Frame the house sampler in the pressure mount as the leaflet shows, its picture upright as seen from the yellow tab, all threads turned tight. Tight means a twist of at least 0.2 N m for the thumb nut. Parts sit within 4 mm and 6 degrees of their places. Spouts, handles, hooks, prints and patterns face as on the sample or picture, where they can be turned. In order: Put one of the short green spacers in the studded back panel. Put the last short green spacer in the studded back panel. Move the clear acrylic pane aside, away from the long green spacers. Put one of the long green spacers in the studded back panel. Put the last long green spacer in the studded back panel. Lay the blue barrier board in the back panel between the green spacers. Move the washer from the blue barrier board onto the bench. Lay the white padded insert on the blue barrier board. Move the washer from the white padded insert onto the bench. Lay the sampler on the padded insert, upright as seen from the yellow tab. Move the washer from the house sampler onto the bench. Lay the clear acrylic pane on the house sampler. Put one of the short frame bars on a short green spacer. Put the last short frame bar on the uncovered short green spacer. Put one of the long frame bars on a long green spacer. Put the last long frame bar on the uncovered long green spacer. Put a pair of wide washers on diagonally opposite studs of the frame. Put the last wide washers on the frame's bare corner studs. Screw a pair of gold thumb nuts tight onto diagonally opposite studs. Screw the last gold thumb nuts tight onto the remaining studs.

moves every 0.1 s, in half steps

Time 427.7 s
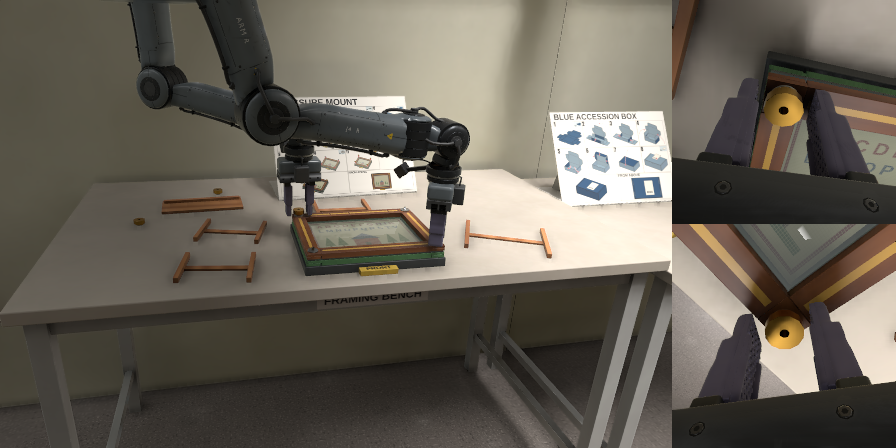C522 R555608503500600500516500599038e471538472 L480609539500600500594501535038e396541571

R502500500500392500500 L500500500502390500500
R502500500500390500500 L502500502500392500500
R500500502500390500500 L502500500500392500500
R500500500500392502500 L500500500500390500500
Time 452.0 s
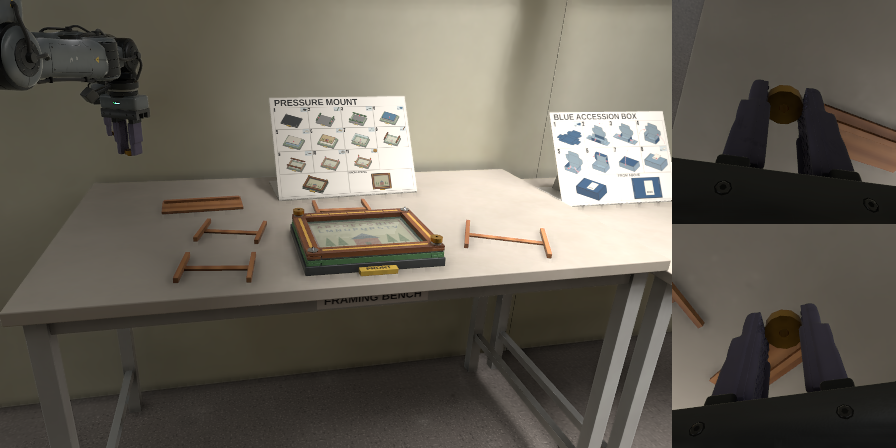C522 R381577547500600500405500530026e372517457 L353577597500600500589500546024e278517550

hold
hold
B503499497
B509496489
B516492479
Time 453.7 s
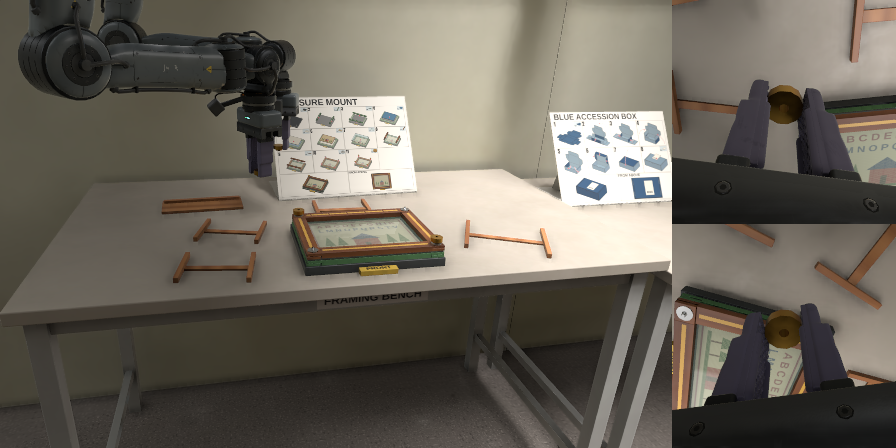C522 R465577509500600500438500578026e406517439 L470577566500600500599500489024e381517568

B543476443
B537480451
R496500501 B530484460
B522489470
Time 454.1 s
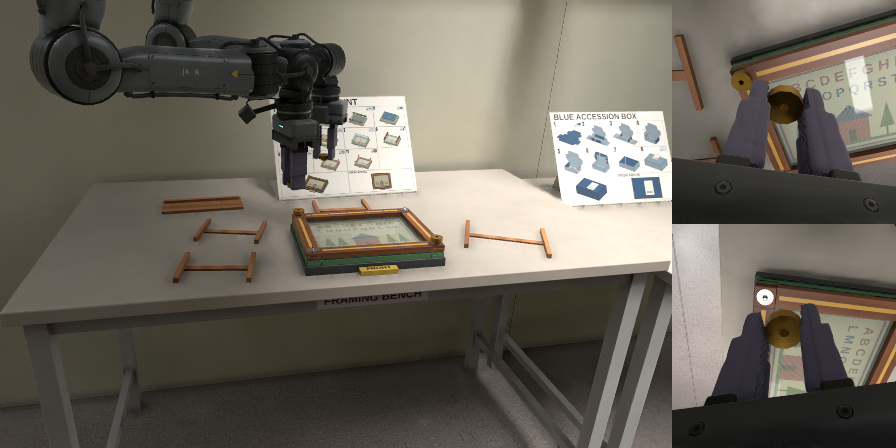C522 R482577490500600500451500587026e414517431 L496577546500600500596500473024e408517563

B514493481
B506497492
hold
hold
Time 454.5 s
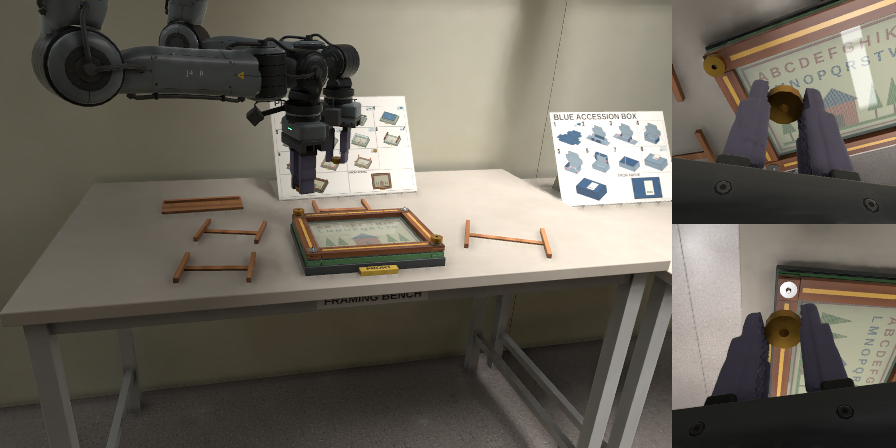C522 R485577486500600500454500589026e415517429 L501577541500600500595500470024e414517561

hold
hold
hold
hold
R500502500 L500502500
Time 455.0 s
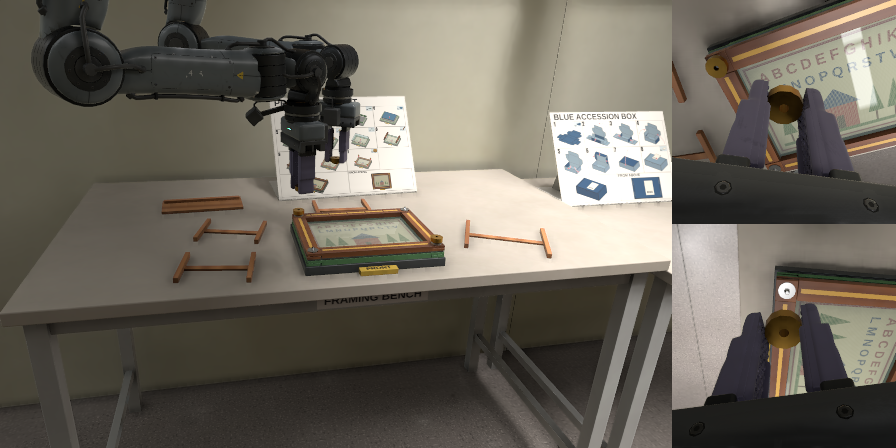C522 R485577486500600500454500589026e415517429 L501577542500600500595500470024e414517561

R500514500e500514500 L500514500e500514500
R500530500e500532500 L500530500e500532500
R500542500e500542500 L500542500e500542500
R500550500e500542500 L500550500e501542504
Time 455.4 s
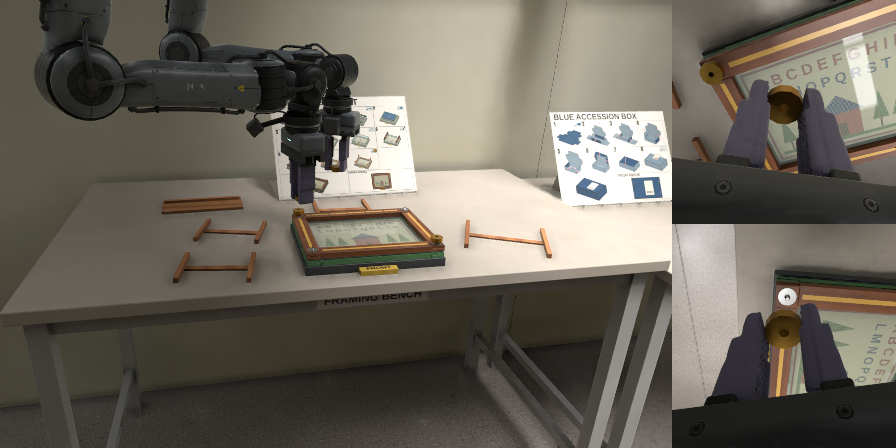C522 R485583486500600500454500589026e415523429 L501583542500600500595500470024e414522561

R500548500e500540500 L500548500e501540504
R500542500e500540500 L500542500e500540502
R500538500e500540500 L500538500e500540500
R500538500e500540500 L500538500e500540498
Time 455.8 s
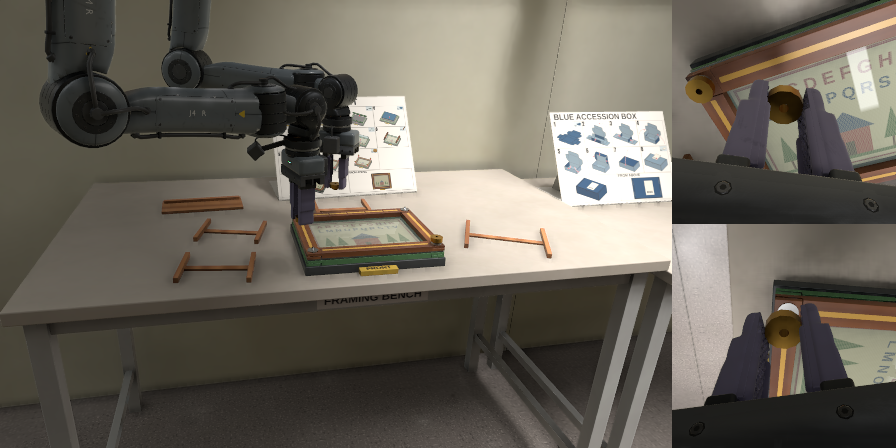C522 R485593486500600500454500589026e415532430 L501593542500600500595500470024e414531562

R500538500e500540500 L500538500e500540498
R500530500e500540500 L500532500e499540496
R500516500e500530500 L500516500e497530494
hold
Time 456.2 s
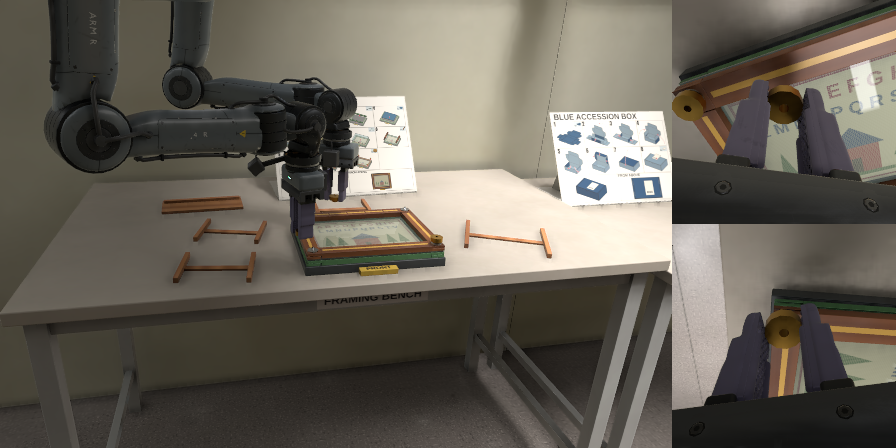C522 R485600486500600500454500589026e415540429 L501600542500600500595500470024e414540561

hold
hold
hold
L502502500500498500500
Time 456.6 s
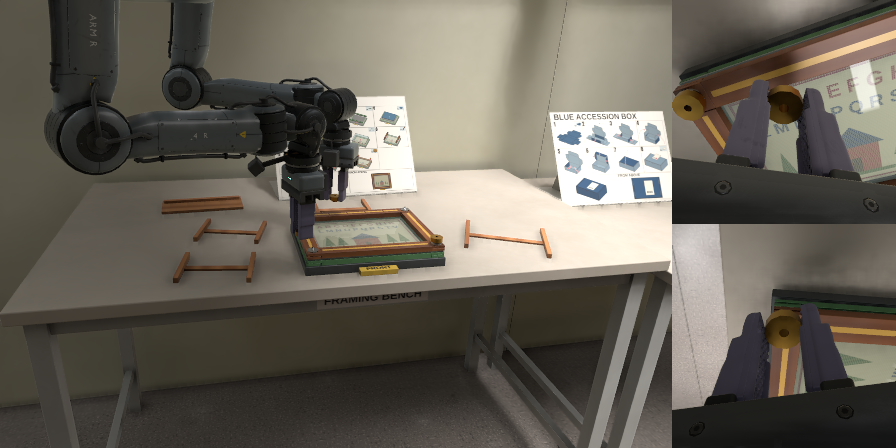C522 R485600486500600500454500589026e415540429 L501600542500600500595500470024e414540561

R500500500500494500500 L507502503500486500500
R502500502500486500500 L513500506500472500500
R502500502500476500500 L521500506500454500500
R500500502500468500500 L528500509500440500500
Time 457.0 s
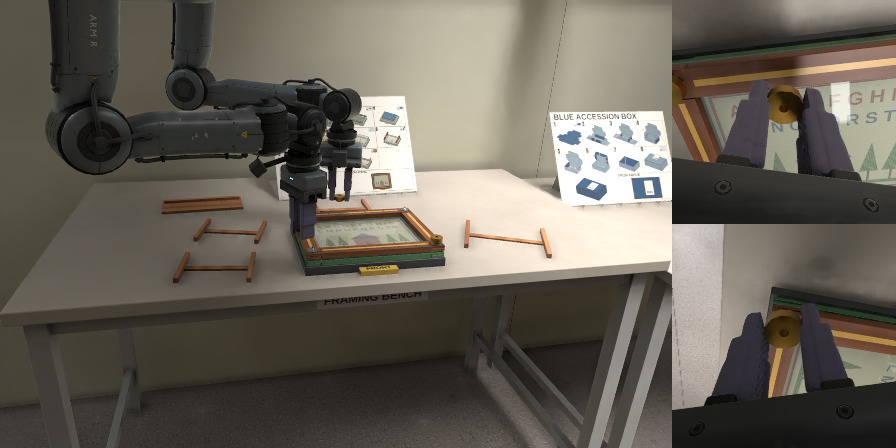C522 R485600487500600500442500581026e415540430 L505600543500600500600500497024e416540561

R501500504500462500500 L530500511500434500500
R503502504500458500500 L530500509500432500500
R503502504500456500500 L530498509502432500500
R503500504500456500500 L530500511502434500500
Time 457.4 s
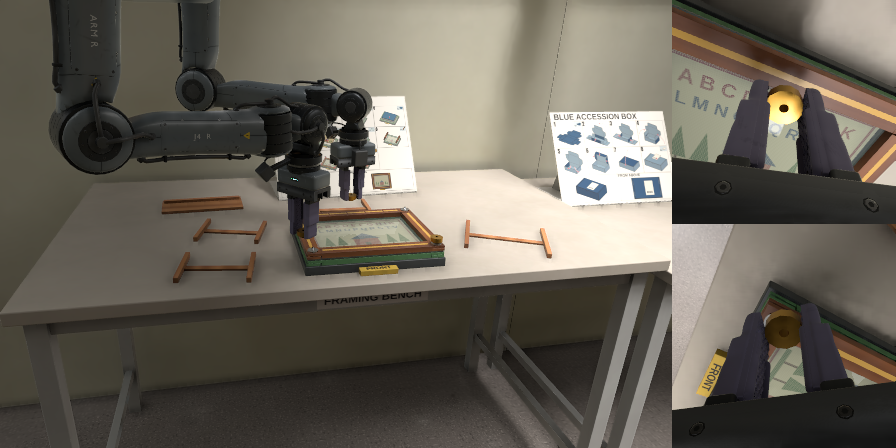C522 R486600487500600500419500558026e415540431 L511600545500600500588500548024e422541561

R501500504500456500500 L531500513500434498500
R503500504500456500500 L530500511500432500500
R503500504500458500500 L530500509500432500500
R503498504500458500500 L530500511500434500500
